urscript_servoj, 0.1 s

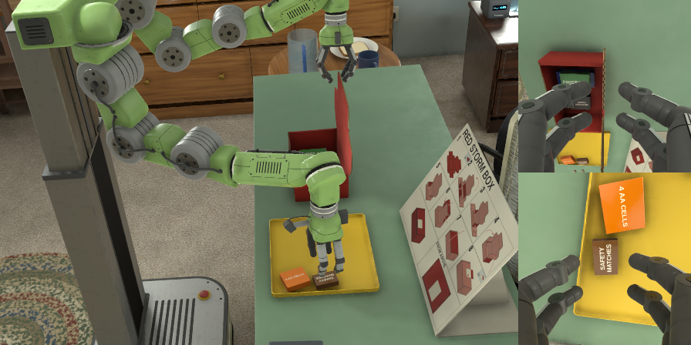R joints 27 10 66 26 45 -127 -84, 535 -426 79, 0 1 -100, -21 98 1, 48, tips 18 -32 147, 18 32 147, -18 32 147, -18 -32 147. L joints 0 31 66 17 76 -152 -110, 623 150 238, -1 -19 -98, 100 2 -1, 26, tips 18 21 147, 18 -22 147, -18 -21 146, -18 21 147. Torso joints 734. Base. Camera 453 -1561 1172, -4 81 -59, 100 -1 -8
servoj([0.4701, 0.1747, 1.1441, 0.4511, 0.7925, -2.2163, -1.4595]) # right
rq_move(158) # right
set_thumb([0.018, -0.032, 0.147]) # right
set_index([0.018, 0.032, 0.147]) # right
set_middle([-0.018, 0.032, 0.147]) # right
set_ring([-0.018, -0.032, 0.147]) # right
servoj([0.0027, 0.5415, 1.1531, 0.3050, 1.3269, -2.6601, -1.9212]) # left
rq_move(202) # left
set_thumb([0.018, 0.021, 0.147]) # left
set_index([0.018, -0.022, 0.147]) # left
set_middle([-0.018, -0.021, 0.146]) # left
set_ring([-0.018, 0.021, 0.147]) # left
set_torso([0.734])
set_base([0.000, 0.000, 0.0000])

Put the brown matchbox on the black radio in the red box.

servoj([0.4675, 0.1709, 1.1443, 0.4571, 0.7883, -2.2126, -1.4635]) # right
set_thumb([0.018, -0.031, 0.146]) # right
servoj([0.0021, 0.5427, 1.1518, 0.3048, 1.3263, -2.6598, -1.9211]) # left
set_thumb([0.019, 0.021, 0.147]) # left
set_index([0.018, -0.021, 0.147]) # left
set_middle([-0.018, -0.021, 0.147]) # left
